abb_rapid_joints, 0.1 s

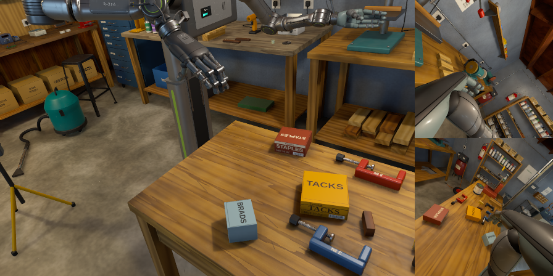R joints -5 97 132 63 -55 53, 478 -490 314, 1 1 -100, 100 -2 1, 114, tips 18 -35 134, 25 146 133, 5 147 134, -15 146 130, -34 141 108. L joints -1 44 110 -13 -27 150, 663 508 286, 89 -46 2, -46 -88 8, 114, tips 18 13 147, 25 -124 148, 5 -124 149, -15 -125 145, -33 -123 122. Torso joints 872. Camera 1063 -1076 655, -60 59 -54, 75 65 -13
T_ROB_R: MoveAbsJ [-5.3,96.6,131.8,62.5,-55.3,53.1], vmax, fine, tool0;
T_ROB_R: g_MoveTo 114.2;
T_ROB_R: Set_thumb [17.6,-34.9,133.9];
T_ROB_R: Set_index [25.0,146.4,133.0];
T_ROB_R: Set_middle [4.6,147.3,133.7];
T_ROB_R: Set_ring [-15.0,146.2,129.9];
T_ROB_R: Set_little [-34.4,141.0,107.9];
T_ROB_L: MoveAbsJ [-0.9,43.7,109.8,-12.8,-27.3,149.8], vmax, fine, tool0;
T_ROB_L: g_MoveTo 114.2;
T_ROB_L: Set_thumb [17.9,12.6,147.0];
T_ROB_L: Set_index [25.1,-124.1,148.4];
T_ROB_L: Set_middle [4.7,-124.5,149.1];
T_ROB_L: Set_ring [-14.9,-125.2,144.7];
T_ROB_L: Set_little [-33.4,-123.0,122.4];
Set_torso [872.0];

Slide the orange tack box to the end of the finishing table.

T_ROB_R: MoveAbsJ [-0.6,88.3,131.0,60.9,-62.6,50.4], vmax, fine, tool0;
T_ROB_R: Set_thumb [17.6,-30.9,135.9];
T_ROB_R: Set_index [25.0,143.1,135.6];
T_ROB_R: Set_middle [4.6,144.3,134.7];
T_ROB_R: Set_ring [-15.0,144.5,131.7];
T_ROB_R: Set_little [-34.4,140.5,108.3];
T_ROB_L: MoveAbsJ [-0.9,43.7,109.8,-12.9,-27.2,149.9], vmax, fine, tool0;
